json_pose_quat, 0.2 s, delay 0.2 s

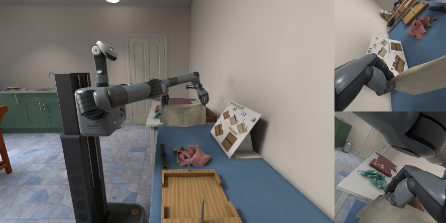R 346 451 231, -1 40 -92, 9 91 40, 0, tips 16 34 122, 23 45 123, 6 46 123, -13 47 121. L 680 469 229, 23 2 -97, -38 92 -7, 0, tips 17 -34 123, 24 -48 124, 6 -46 124, -13 -47 121. Base. Camera 460 -875 502, -6 97 -25, 100 6 0
{"right": {"position": [0.346, 0.451, 0.231], "rotation": [0.015, -0.042, -0.978, -0.204], "gripper": 0.000, "thumb": [0.016, 0.034, 0.122], "index": [0.023, 0.045, 0.123], "middle": [0.006, 0.046, 0.123], "ring": [-0.013, 0.047, 0.121]}, "left": {"position": [0.680, 0.469, 0.229], "rotation": [0.116, -0.195, 0.974, -0.015], "gripper": 0.000, "thumb": [0.017, -0.034, 0.123], "index": [0.024, -0.048, 0.124], "middle": [0.006, -0.046, 0.124], "ring": [-0.013, -0.047, 0.121]}, "base": [0.000, 0.000, 0.000]}

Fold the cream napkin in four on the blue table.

{"right": {"position": [0.346, 0.409, 0.210], "rotation": [0.021, -0.039, -0.971, -0.235], "thumb": [0.020, 0.060, 0.111], "index": [0.022, 0.030, 0.114], "middle": [0.006, 0.039, 0.119], "ring": [-0.013, 0.047, 0.120]}, "left": {"position": [0.682, 0.427, 0.210], "rotation": [0.140, -0.192, 0.971, -0.032], "thumb": [0.021, -0.063, 0.110], "index": [0.023, -0.031, 0.116], "middle": [0.006, -0.038, 0.119]}}
